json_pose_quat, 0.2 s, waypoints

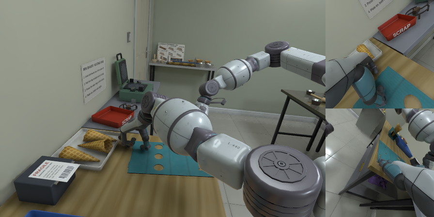R 618 -411 -8, 21 -9 -97, 23 97 -4, 36, tips 72 128 92, 38 178 119, 6 190 126. L 888 -222 4, -12 3 -99, -96 26 12, 28, tips 24 -25 134, 25 -91 135, 9 -55 93. Base. Camera 753 466 494, 4 -92 -39, -99 -7 7
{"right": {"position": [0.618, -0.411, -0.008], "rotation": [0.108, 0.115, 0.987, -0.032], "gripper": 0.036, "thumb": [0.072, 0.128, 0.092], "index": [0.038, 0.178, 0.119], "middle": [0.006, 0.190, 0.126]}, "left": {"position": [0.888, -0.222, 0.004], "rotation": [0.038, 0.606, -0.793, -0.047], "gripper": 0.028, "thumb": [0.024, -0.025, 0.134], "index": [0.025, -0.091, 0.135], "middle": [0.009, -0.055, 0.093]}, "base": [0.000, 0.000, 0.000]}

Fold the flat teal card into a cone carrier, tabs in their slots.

{"right": {"position": [0.617, -0.416, -0.021], "rotation": [0.098, 0.107, 0.987, -0.074], "gripper": 0.021, "thumb": [0.073, 0.128, 0.092], "index": [0.040, 0.167, 0.130], "middle": [0.009, 0.180, 0.136]}, "left": {"position": [0.890, -0.223, -0.002], "rotation": [0.038, 0.606, -0.793, -0.048], "thumb": [0.024, -0.025, 0.133], "index": [0.024, -0.091, 0.135]}}
